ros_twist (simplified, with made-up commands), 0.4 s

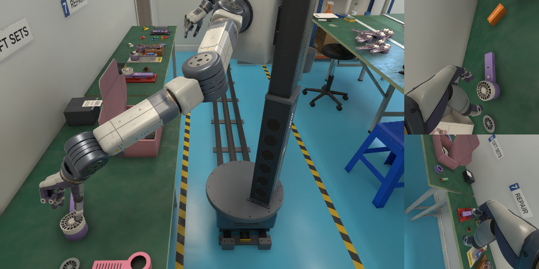R 449 -165 224, 33 5 -94, 25 96 15, 31, tips 15 15 124, 15 78 126, 6 43 74, -10 40 66, -22 39 59. L 196 867 95, -5 35 -94, -99 9 8, 71, tips 15 -4 124, 24 -90 126, 6 -90 125, -10 -40 67, -21 -39 60. Camera -325 1088 671, 39 -70 -60, -87 -49 0

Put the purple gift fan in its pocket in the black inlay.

right_twist: {linear: {x: 0.000, y: 0.000, z: 0.000}, angular: {x: 0.00, y: 0.00, z: 0.00}}
right_gripper: {position: 0.031}
right_thumb: {thumb_x: 0.000, thumb_y: 0.000, thumb_z: 0.000}
right_index: {index_x: 0.000, index_y: 0.000, index_z: 0.000}
right_middle: {middle_x: 0.000, middle_y: 0.000, middle_z: 0.000}
right_ring: {ring_x: 0.000, ring_y: 0.000, ring_z: 0.000}
right_little: {little_x: 0.000, little_y: 0.000, little_z: 0.000}
left_twist: {linear: {x: 0.001, y: 0.001, z: -0.012}, angular: {x: 0.00, y: 0.00, z: 0.00}}
left_gripper: {position: 0.070}
left_thumb: {thumb_x: 0.000, thumb_y: 0.000, thumb_z: 0.000}
left_index: {index_x: 0.000, index_y: 0.000, index_z: 0.000}
left_middle: {middle_x: 0.000, middle_y: 0.000, middle_z: 0.000}
left_ring: {ring_x: 0.000, ring_y: 0.000, ring_z: 0.000}
left_little: {little_x: 0.000, little_y: 0.000, little_z: 0.000}
